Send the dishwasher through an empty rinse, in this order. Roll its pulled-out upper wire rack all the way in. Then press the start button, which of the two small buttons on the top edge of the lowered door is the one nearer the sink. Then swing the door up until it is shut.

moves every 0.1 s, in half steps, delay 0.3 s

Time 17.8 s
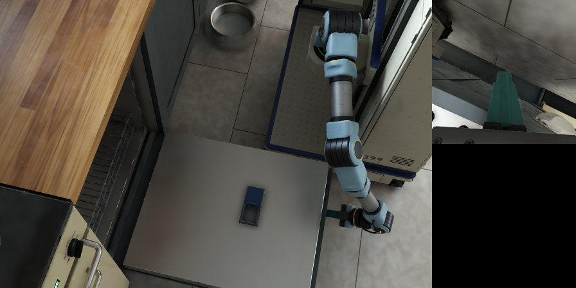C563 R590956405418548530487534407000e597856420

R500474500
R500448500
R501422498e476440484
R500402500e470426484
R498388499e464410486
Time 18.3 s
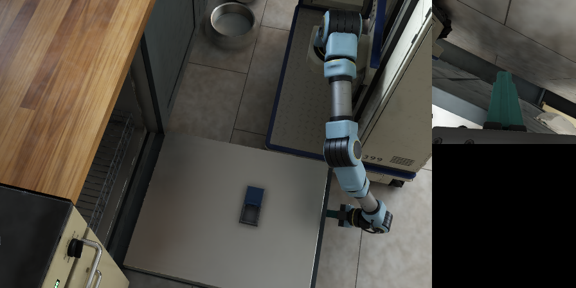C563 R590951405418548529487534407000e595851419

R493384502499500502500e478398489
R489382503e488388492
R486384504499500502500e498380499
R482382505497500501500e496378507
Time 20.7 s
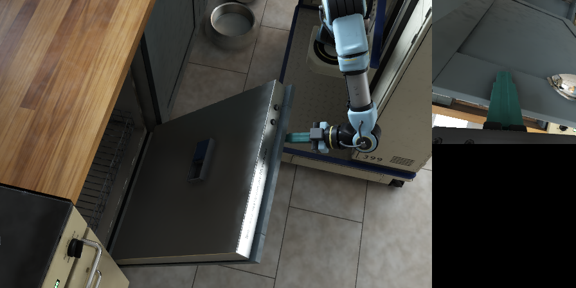C563 R539825417410541518489518402000e577737471

R408430523496500507500
R406436524496500505500
R403440525496498505500
R399442526496498507500
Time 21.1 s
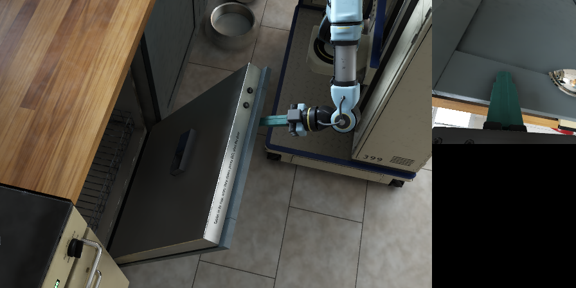C563 R518807422409538515490513401000e579730486

R399446526496500507500
R396450527496500505500
R395454527496500505500
R392460528496498505500
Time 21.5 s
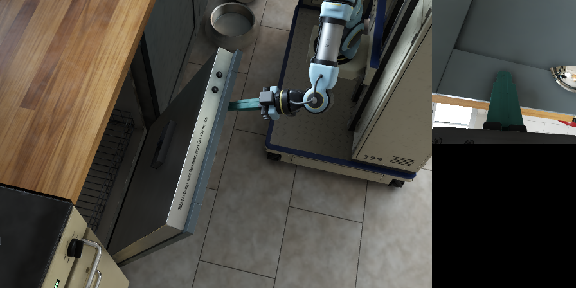C563 R500797427407535513491510401000e580728493

R392464528497498503500
R390470527497500503500
R388474527497500503500
R388478527497500503500e449514500
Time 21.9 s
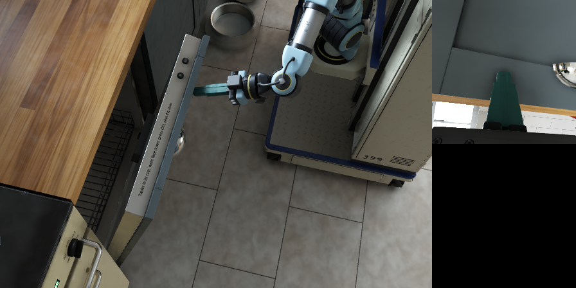C563 R478787432406533510492508401000e576728496

R390482527497500503500e445518501
R402488525
R417492522
R439498514
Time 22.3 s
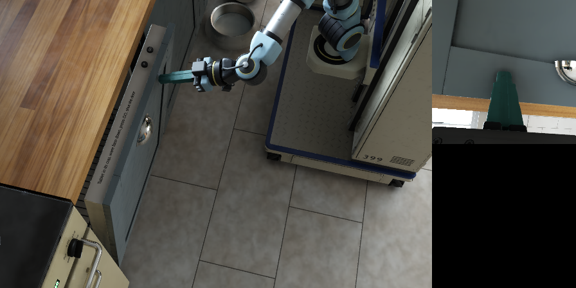C563 R455782438406532510492505401000e567731496

R458500507
R480500502
hold
R500500500
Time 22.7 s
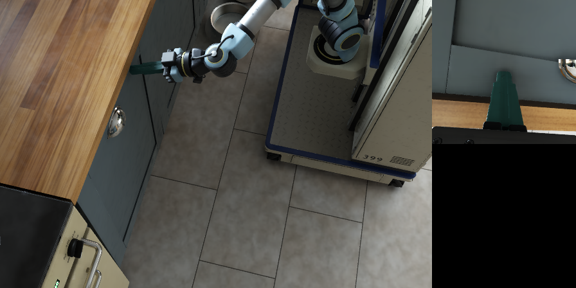C563 R439780442406531510491505401000e559734496

hold
hold
hold
hold
R503500499
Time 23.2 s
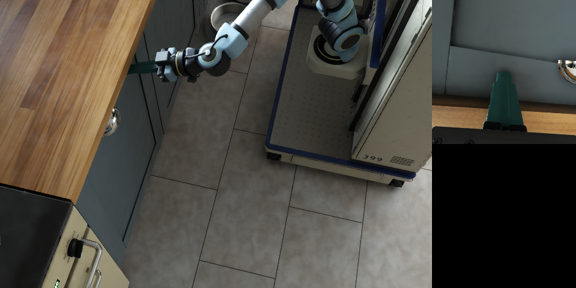C563 R437780442406531510491505400000e559734495

hold
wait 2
R520500496
R543502491500500500540
R566504484500500500540
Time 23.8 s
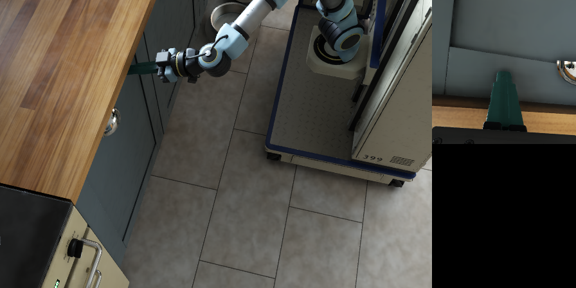C563 R438781442406531510491505400000e559734495

R578506481500500500540
R582506480500500500540
R582508480500500500540
R582508480500500500540
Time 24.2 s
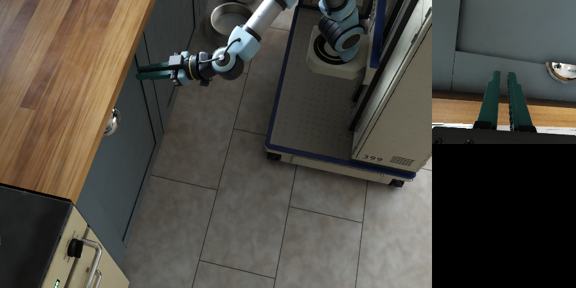C563 R450782439405531509492505400020e566731496

R578506481500500500540
R564504485501502498533
R548504488
R527502494500500500500
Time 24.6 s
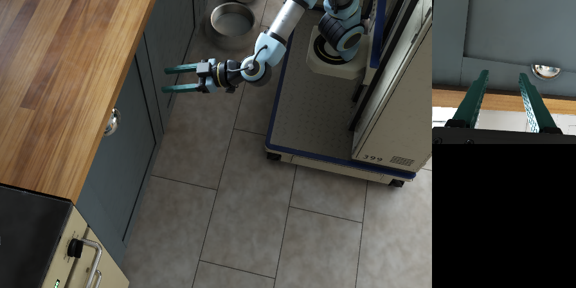C563 R469784434405531509492505400060e574728497

hold
hold
hold
hold
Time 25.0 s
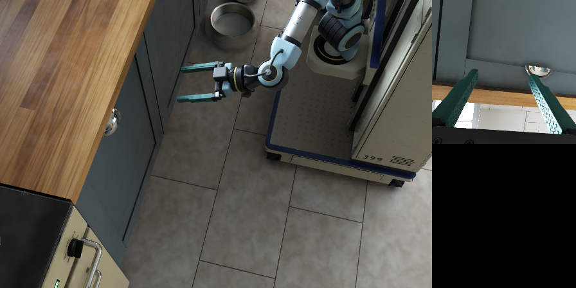C563 R474784433405531509492505400080e577728497

hold
hold
R497498501
hold
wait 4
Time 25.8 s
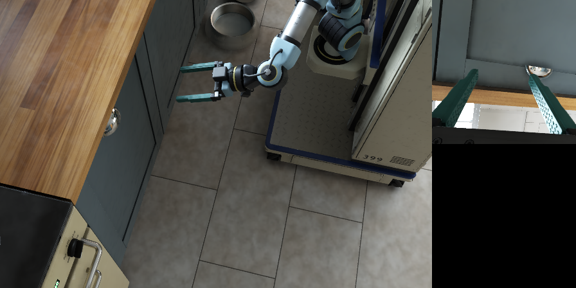C563 R474784433405531509492505400080e577728497

hold
hold
hold
hold
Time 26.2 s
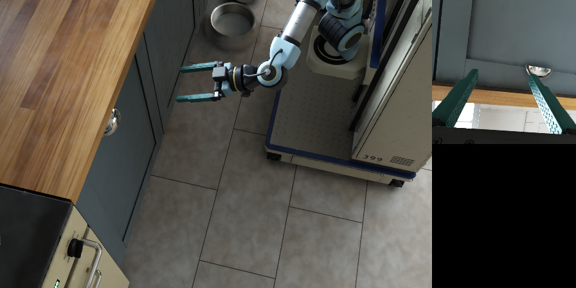C563 R474784433405531509492505400080e577728497

hold
hold
hold
hold
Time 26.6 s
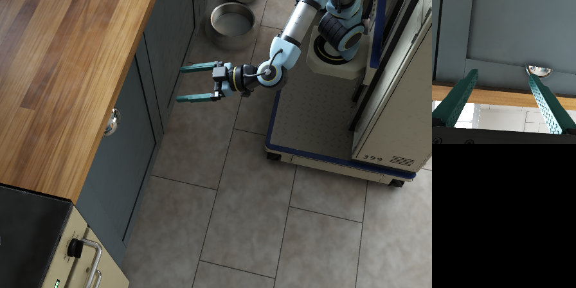C563 R474784433405531509492505400080e577728497

done
